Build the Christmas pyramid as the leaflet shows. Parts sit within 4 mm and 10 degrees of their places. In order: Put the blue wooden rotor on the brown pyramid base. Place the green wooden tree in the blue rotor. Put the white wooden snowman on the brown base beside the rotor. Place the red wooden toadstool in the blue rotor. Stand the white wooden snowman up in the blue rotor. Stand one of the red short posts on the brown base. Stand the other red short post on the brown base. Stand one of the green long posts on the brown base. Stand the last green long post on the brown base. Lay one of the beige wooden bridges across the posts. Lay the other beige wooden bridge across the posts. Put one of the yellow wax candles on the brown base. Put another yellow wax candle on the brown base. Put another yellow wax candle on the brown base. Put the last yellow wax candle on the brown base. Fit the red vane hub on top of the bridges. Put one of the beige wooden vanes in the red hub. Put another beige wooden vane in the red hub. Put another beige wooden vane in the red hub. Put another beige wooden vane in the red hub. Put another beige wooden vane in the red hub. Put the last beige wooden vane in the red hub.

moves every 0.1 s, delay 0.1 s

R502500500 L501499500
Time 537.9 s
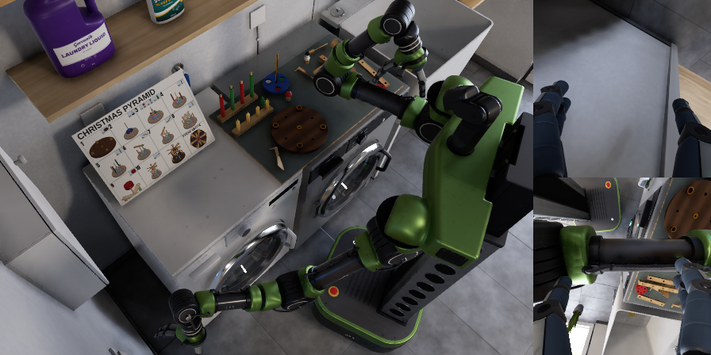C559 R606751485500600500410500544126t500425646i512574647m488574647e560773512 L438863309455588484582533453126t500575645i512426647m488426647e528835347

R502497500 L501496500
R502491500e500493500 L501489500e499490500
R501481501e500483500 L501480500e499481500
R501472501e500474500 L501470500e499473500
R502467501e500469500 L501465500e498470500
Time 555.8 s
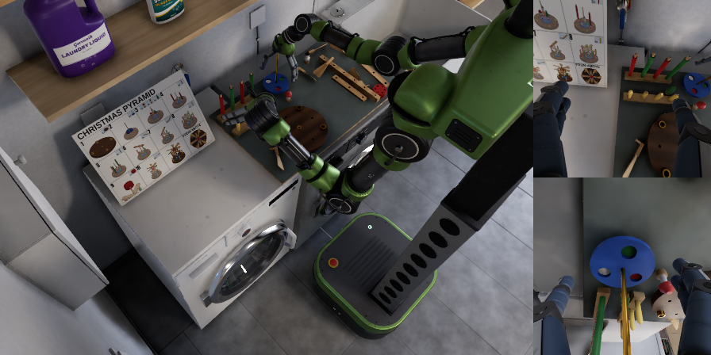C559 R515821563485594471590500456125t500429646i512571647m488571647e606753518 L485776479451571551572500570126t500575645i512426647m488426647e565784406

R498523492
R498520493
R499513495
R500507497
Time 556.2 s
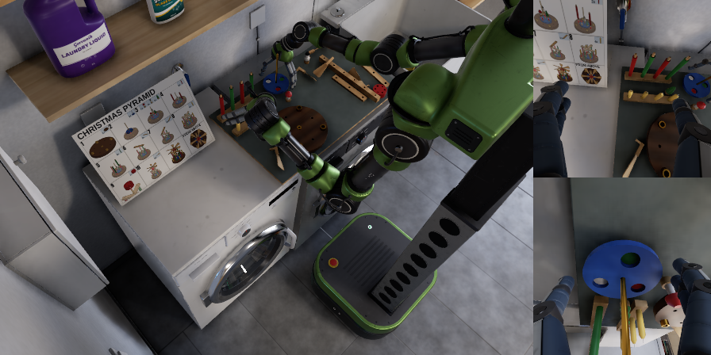C559 R514828561486594470590500456125t500429646i512571647m488571647e604752518 L485776479451571551572500570126t500575645i512426647m488426647e565784406

hold
hold
hold
hold
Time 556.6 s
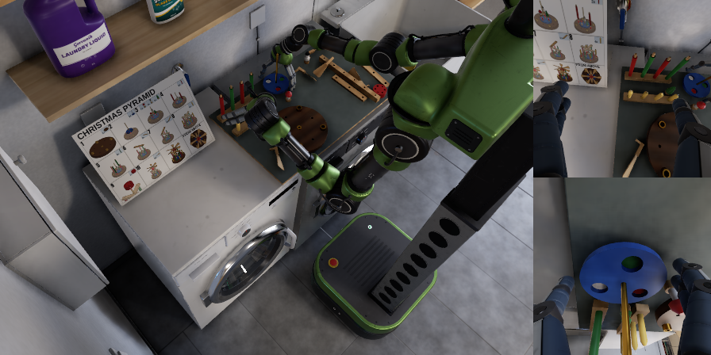C559 R514830560485594471590500456125t500429646i512571647m488571647e604751518 L485776479451571551572500570126t500575645i512426647m488426647e565784406

hold
hold
R502498498
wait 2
R502498499
hold
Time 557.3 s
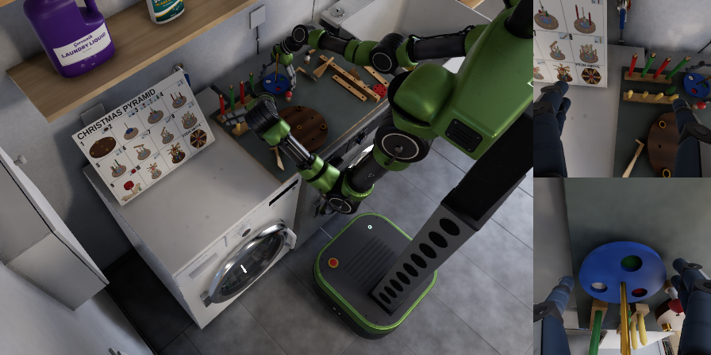C559 R514830560485594471590500456125t500429646i512571647m488571647e604751518 L485776479451571551572500570126t500575645i512426647m488426647e565784406

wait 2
Rt500508500i500492500m500492500
Rt500512500i500488500m500488500
Rt500511500i500489500m500489500
Rt500511500i500489500m500489500
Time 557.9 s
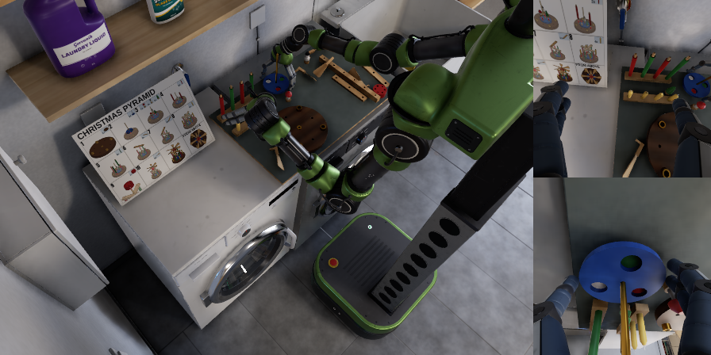C559 R514829560485594471590500456104t500439646i512560647m488560647e604751518 L485776479451571551572500570126t500575645i512426647m488426647e565784406

Rt500502500i500499500m500499500
Rt500510501i500494501m500493501
Rt500519502i500488502m500486502
Rt500523502i500484502m500482502
Rt500524501i500481501m500479501
Rt500524500
hold
Rm500479501
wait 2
R502490499
R502481498500499500500
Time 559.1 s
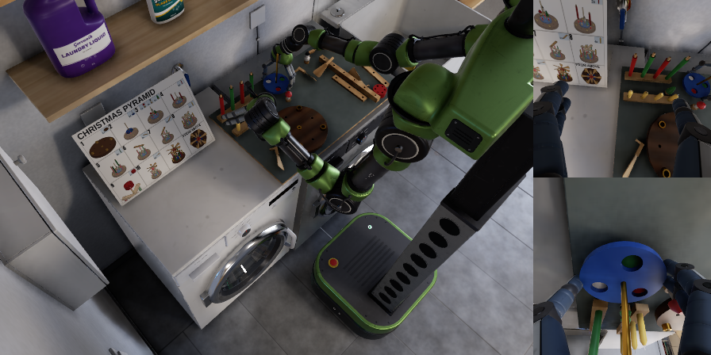C559 R514829560486595471590500456098t500443646i512557647m488559647e604751518 L485776479451571551572500570126t500575645i512426647m488426647e565784406

R504471494500494500500
R506465488500487500500
R511463475500477500500
R514465462500469501500
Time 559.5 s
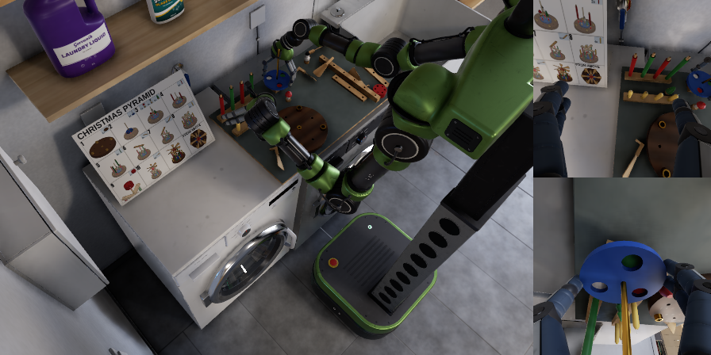C559 R515822558488595470593500462098t500443646i512557647m488559647e606754516 L485776479451571551572500570126t500575645i512426647m488426647e565784406

R517469451500462501500
R519475445499459501500
R519480442499458500500
R519485441499458500500
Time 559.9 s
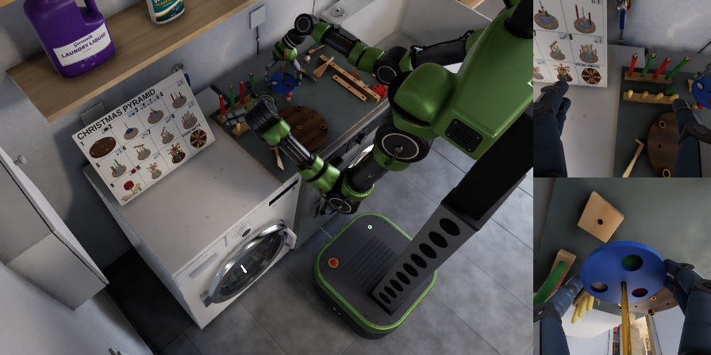C559 R520813544499595468600501499098t500443646i512557647m488559647e609759512 L485776479451571551572500570126t500575645i512426647m488426647e565784406

R519490440500457500500
R518494440500457500500
R518499440500457500500
R518504440499457499500
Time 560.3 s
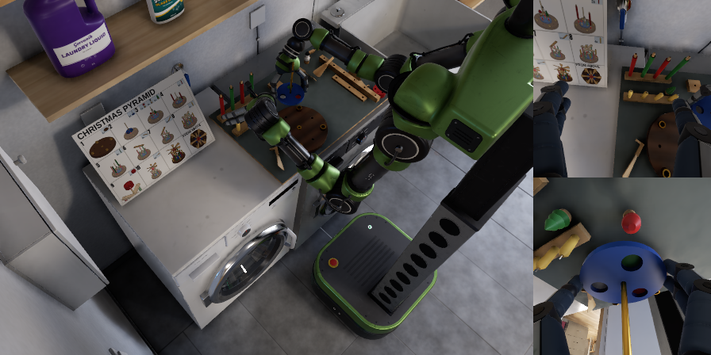C559 R526810527513595471591501542098t500443646i512557647m488559647e609762506 L485776479451571551572500570126t500575645i512426647m488426647e565784406

R518509442499457499500
R518514445499458499500
R516517454499463499500
R513519466499469500500
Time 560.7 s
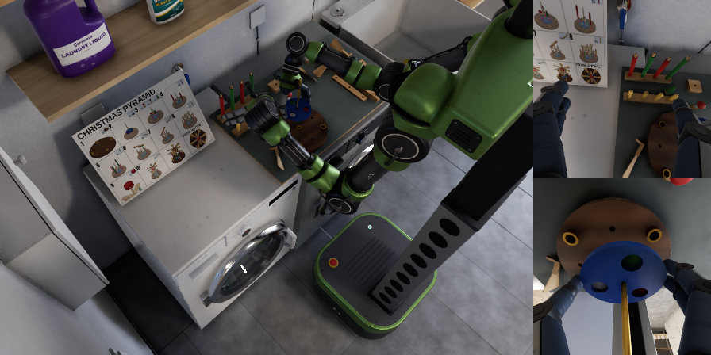C559 R532813509525595480563500578098t500443646i512557647m488559647e608764499 L485776479451571551572500570126t500575645i512426647m488426647e565784406

R508520479500479500500
R505520489
R503515496
hold
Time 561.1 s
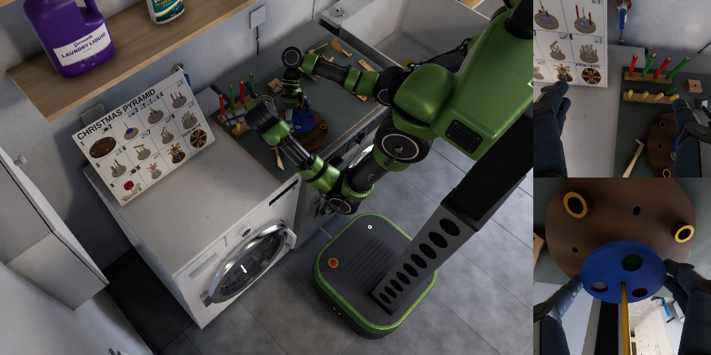C559 R534820503529595486544500590098t500443646i512557647m488559647e607765495 L485776479451571551572500570126t500575645i512426647m488426647e565784406

hold
L502499500
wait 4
R501499500
hold
hold
R501499500
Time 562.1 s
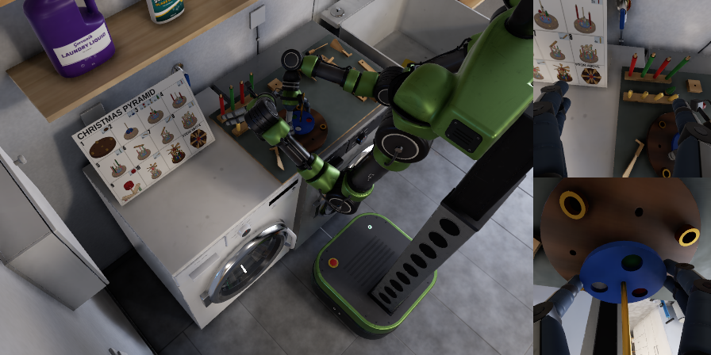C559 R534821503529595486544500590098t500443646i512557647m488559647e607765495 L485776479451571551572500570126t500575645i512426647m488426647e565784406

R500500500
R500501500500500501500
R500503500
R501504500
R501506500
R501506500
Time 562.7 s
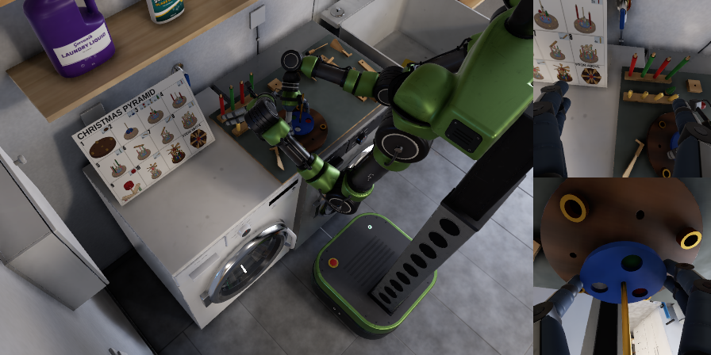C559 R534822503528595486544500590098t500443646i512557647m488559647e606765495 L485776479451571551572500570126t500575645i512426647m488426647e565784406

R501506500
R501506500
R502506500
R502506500
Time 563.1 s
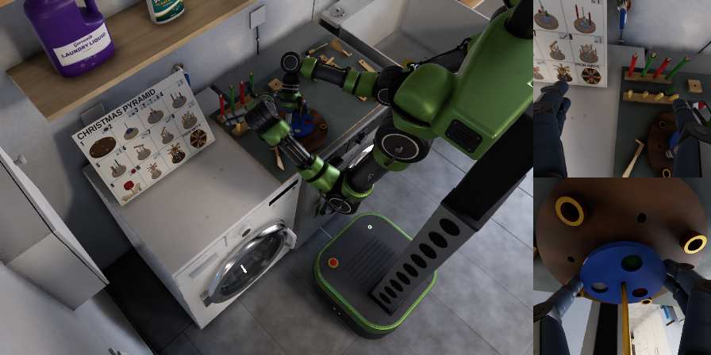C559 R534825503528595486544500590098t500443646i512557647m488559647e606764495 L485776479451571551572500570126t500575645i512426647m488426647e565784406

R502504500
hold
hold
hold
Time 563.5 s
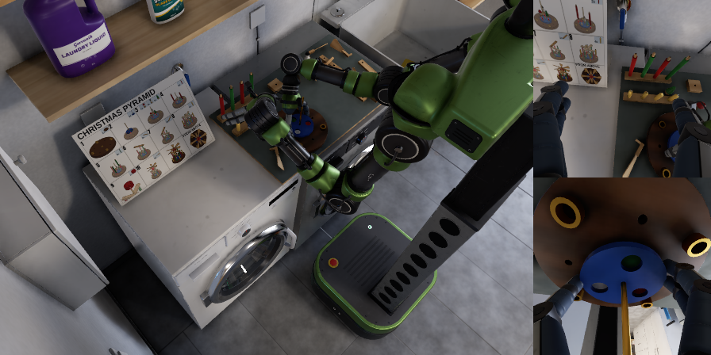C559 R534826503528595486544500590098t500443646i512557647m488559647e606764495 L485776479451571551572500570126t500575645i512426647m488426647e565784406

hold
Rt500515501i500488501m500486501
R501498500t500504500i500497500m500497500
Rt500499500i500501500m500501500
Rt500498500i500502500m500502500
Rt500497500i500503500m500503500
R501498500t500494500i500505500m500505500
R500494501t500493500i500506500
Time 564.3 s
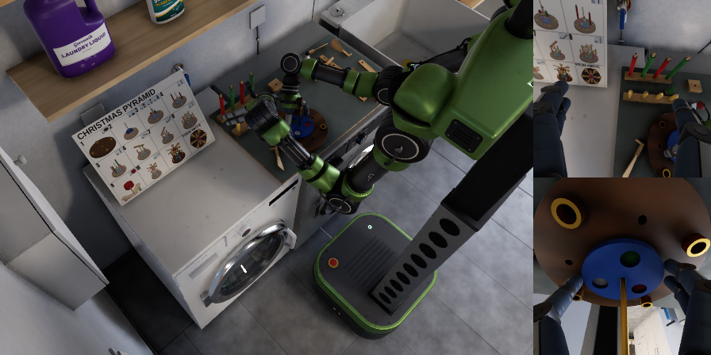C559 R534826503528595486544500590105t500439645i512560647m488562647e606764495 L485776479451571551572500570126t500575645i512426647m488426647e565784406

R498488502
R496479503t500497500
R494474503i500502499
R494474503
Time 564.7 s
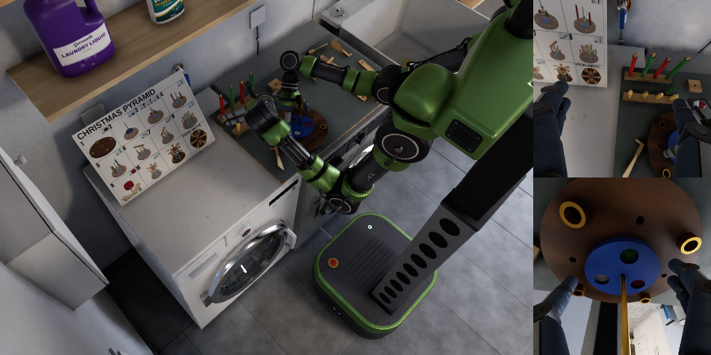C559 R533822504528595486544500590116t500433645i512565647m488566647e605764496 L485776479451571551572500570126t500575645i512426647m488426647e565784406

R495478503
R497485502
R499491501
hold
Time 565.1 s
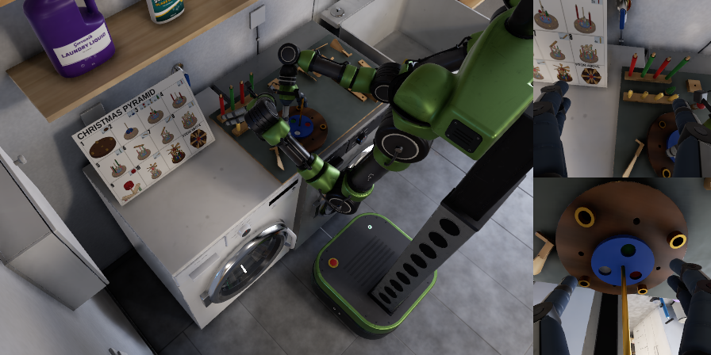C559 R531816504528595486544500590117t500432645i512567646m488566647e604762496 L485776479451571551572500570126t500575645i512426647m488426647e565784406

hold
hold
hold
R495495505502506502500t500509500i500491500m500492500
R488491511504513504500t500512500i500487500m500488500
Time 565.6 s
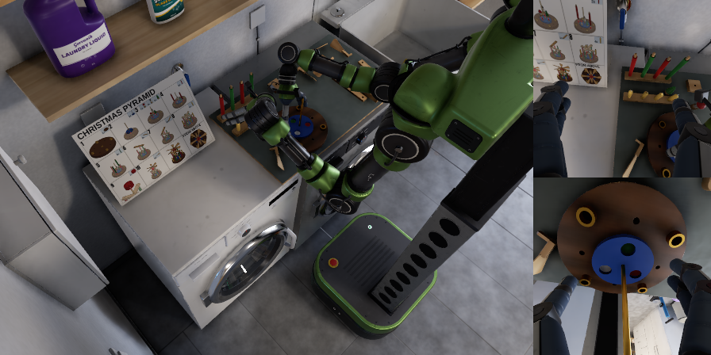C559 R530815505528595486544500590114t500434645i512565646m488565647e603762497 L485776479451571551572500570126t500575645i512426647m488426647e565784406

R477487520507523506500t500512500i500487500m500488500
R468484528509531507500t500512500i500487500m500488500
R459483537510537509500t500512500i500487500m500488500
R453483543511539509500t500512500i500487500m500488500
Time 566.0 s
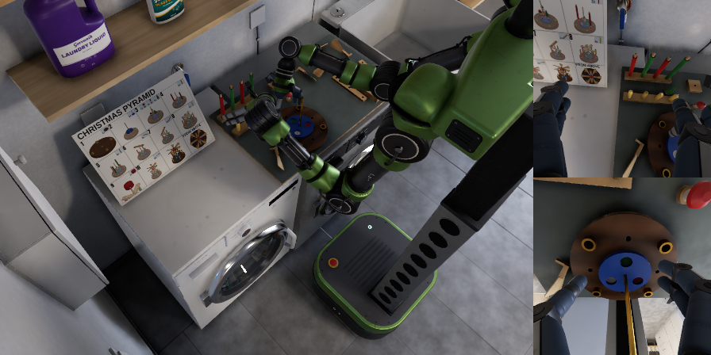C559 R521811512518598487567497574082t500450646i512549646m488549647e603761498 L485776479451571551572500570126t500575645i512426647m488426647e565784406

R449487549512540510500t500512500i500487500m500488500
R448492551512539509500t500512500i500488500m500488500
R454499547512535509500t500512500i500489500m500488500
R464505538510529508500t500503500i500497500m500497500
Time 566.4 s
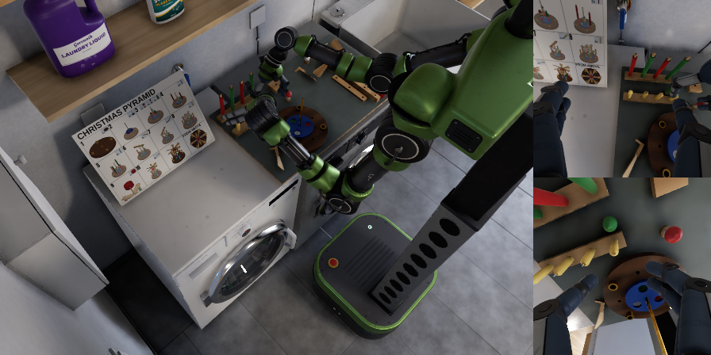C559 R505808526505600494592497540054t500464646i512534646m488536647e597754502 L485776479451571551572500570126t500575645i512426647m488426647e565784406

R478512525507519506500t500510498i500492499m500492499
R489516513t500502500i500499500m500499500
R496514505t500510498i500493499m500492499
R500509501501502501500t500499501i500500501m500499501
